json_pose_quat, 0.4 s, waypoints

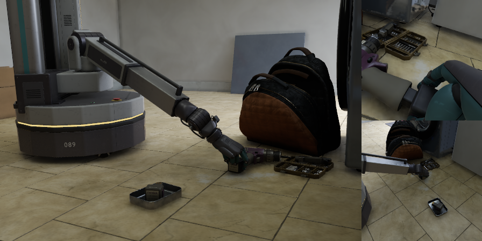R 673 -494 32, 23 34 -91, 79 -61 -2, 48, tips 15 17 122, 23 80 123, 6 80 123, -8 29 64, -17 31 57. Camera 395 -1886 478, 5 98 -19, 100 -5 -3
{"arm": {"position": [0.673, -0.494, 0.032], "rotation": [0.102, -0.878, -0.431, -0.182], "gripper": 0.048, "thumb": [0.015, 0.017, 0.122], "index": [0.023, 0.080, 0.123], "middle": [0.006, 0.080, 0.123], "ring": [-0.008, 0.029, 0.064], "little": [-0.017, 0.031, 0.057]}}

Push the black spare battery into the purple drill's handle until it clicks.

{"arm": {"position": [0.685, -0.479, 0.033], "rotation": [0.103, -0.878, -0.431, -0.182], "gripper": 0.033, "thumb": [0.016, 0.044, 0.114], "index": [0.022, 0.069, 0.122], "middle": [0.005, 0.065, 0.119], "ring": [-0.009, 0.029, 0.063], "little": [-0.016, 0.031, 0.058]}}
